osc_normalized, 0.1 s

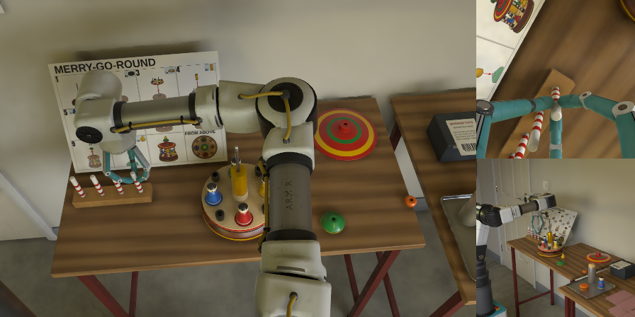R 589 34 91, 0 0 -100, -100 7 0, 7, tips 0 -9 198, 8 5 199, -9 6 199. Base. Camera -40 -152 979, 58 -7 -81, -18 -98 -4

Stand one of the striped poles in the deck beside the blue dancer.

[0.003, -0.004, 0.071, 0.000, 0.000, 0.000, 1.00, 0.000, 0.000, 0.000, 0.000, 0.000, 0.000, 0.000, 0.000, 0.000, 0.000, 0.000, 0.000]
